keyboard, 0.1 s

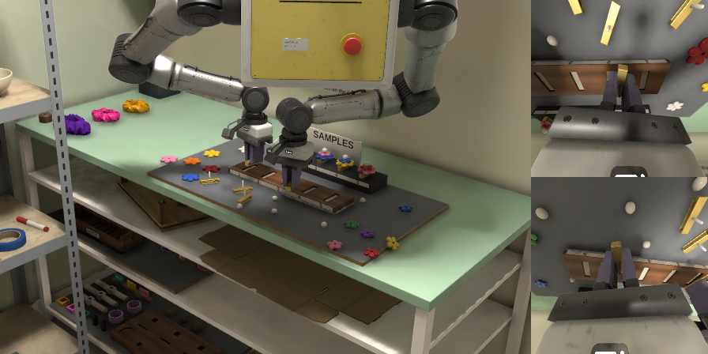R 76 748 1655, -1 100 0, -92 -1 38, 11. L -20 745 1797, 0 100 0, -60 0 80, 11. Base. Camera 836, 1 41 91, 100 -1 0

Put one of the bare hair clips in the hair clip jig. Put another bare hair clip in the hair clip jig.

R> d20 r3 w3 e4 x11 L> d11 r3 w4 q3 x11
